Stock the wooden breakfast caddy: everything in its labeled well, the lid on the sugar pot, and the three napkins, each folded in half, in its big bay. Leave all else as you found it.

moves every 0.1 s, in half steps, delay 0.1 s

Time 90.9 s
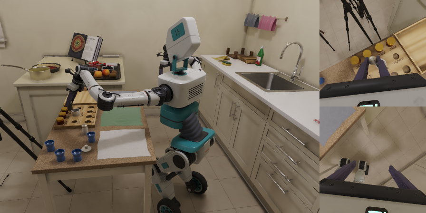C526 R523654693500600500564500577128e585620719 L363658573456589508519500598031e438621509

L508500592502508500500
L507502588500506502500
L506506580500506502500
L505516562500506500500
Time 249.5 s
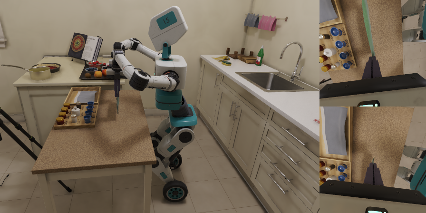C526 R430644639494600499599506514002e452585711 L439644580495600499599505514002e480594516

R466494561501500508500 L469494558499498508500e465476543
R466496561501500508500 L468496560499498508500
R466498561499498508500e519502551 L468498562499500508500
R466498563499498508500 L466498563499500508500
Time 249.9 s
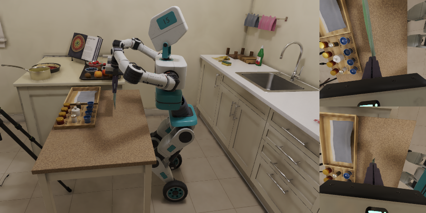C526 R423643652489599499598511514002e455586722 L432643593489599498598511515002e471589526

R466496563499500508500 L466496563499500508500
R466496561499500508500 L468496562500500510500
R466496561499500508500 L468496560500498510500
R466496561499500508500 L466496561499498508500
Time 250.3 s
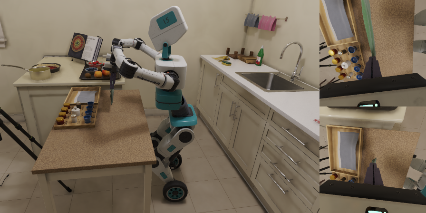C526 R415642666483598497597518515002e459588733 L425642607483598497597517515002e463586538

R464498561499498508500 L466498561499500508500
R461498556499498508500 L463498555500500510500
R458496550500500510500 L460496550500500512500
R453496545500500512500 L455496544498500513500
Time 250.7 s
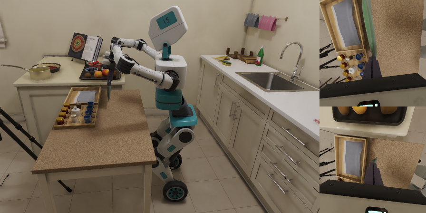C526 R407642679477597496596524516002e464591742 L417642620477597496596523516002e458585551

R450498541498500513500 L450498539498500513500
R447498534498500514500 L447498532498500514500
R443498524498500514500e505504507 L443498524499500516500
R442498516498500514500 L442498516499500516500
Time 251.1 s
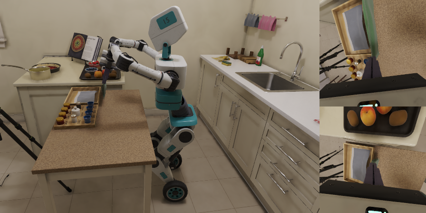C526 R396641687468594495593533516002e466594746 L406641628468595494593533515002e455584562

R439498511497500517500 L441500510499500516500e498498523
R440500504497500517500 L440500504497500517500
R441500500497500517500 L439498500497500517500
R440500496499500516500 L440500496498500514500
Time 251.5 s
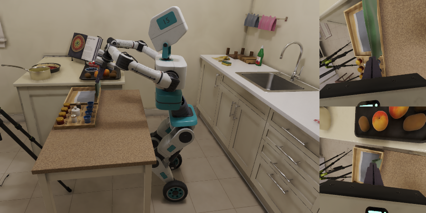C526 R383641689457590493589543515002e465595745 L392641630457590493589543515002e454585567

R442502494498502514500 L444502493498500514500
R444504492496500515500 L446504491498500514500
R446504493496500515500 L446504491498500514500
R448504493498500513500 L448504493498500513500
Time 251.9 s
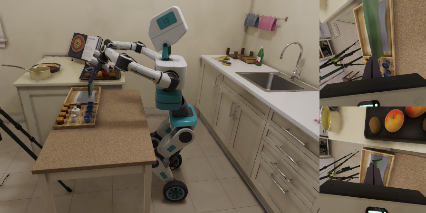C526 R370642688448585491584553514002e462597742 L380642629448585491584552514002e453587570

R450504492500500512500 L450504492498500511500
R452506492498500511500 L452506492498502511500
R454508494498500511500 L454508494498502511500
R458506493499500508500 L456508493499500508500
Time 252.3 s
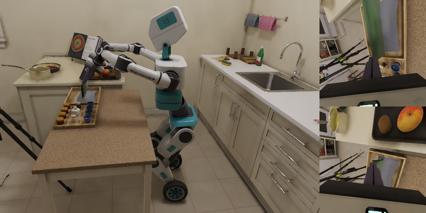C526 R359643686442581490580559513002e458600738 L369643627442581490580559513002e452589572

R462506494499500508500 L461506495499500508500
R464508494499500506500 L467508496499500506500
R469508497499500504500 L469508495499500504500
R473508497 L471508495
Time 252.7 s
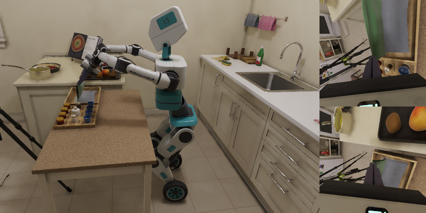C526 R351645685438578490577563513002e455602733 L360645626438578490577563513002e451593575

R475510496 L475510496500500502500
R477508496500500502500 L479508496
R479508498501500504500 L481508497500500502500
R484506499 L484506499
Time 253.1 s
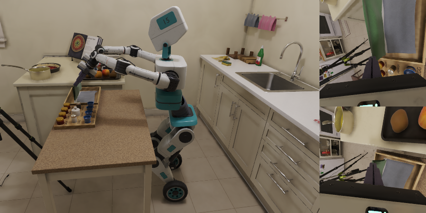C526 R345647684437577490576564513002e452603729 L355647625437577490576563513002e450595578

R487506498 L487506498498500502500
R491502497 L491502497
R494500499 L494502499
R498500500
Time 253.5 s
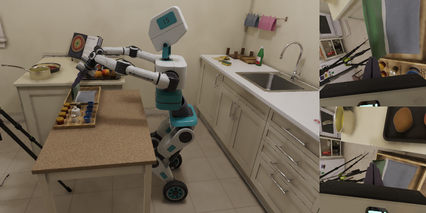C526 R343648684437577490575564513002e451604727 L352648625437577489576564512002e450597580

hold
hold
R500500500
hold
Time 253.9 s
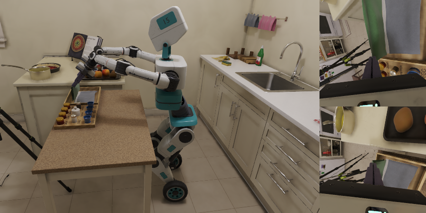C526 R343648684436577490575564513002e451604726 L352648625437577489576564512002e450597580

hold
hold
R500500500498500500500
hold
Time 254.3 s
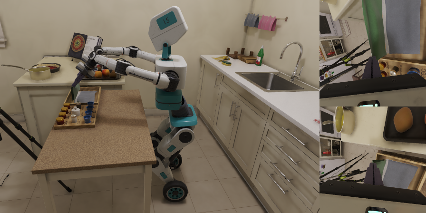C526 R343648684436577490575564513002e451604726 L352648625437577489576564512002e450597580

hold
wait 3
R500502500 L500502500
R502504500 L502504500
R506508501 L506508501
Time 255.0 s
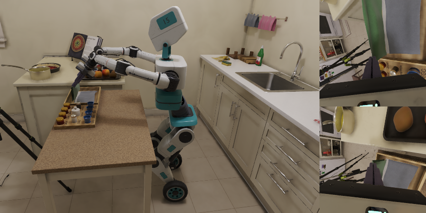C526 R343648684436576489575564512002e451605727 L352648625437577489576564512002e450597580

R509512503e504494510 L508512501
R511514502e506498513 L510514500
R513514502 L512516500
R515516504 L514516502
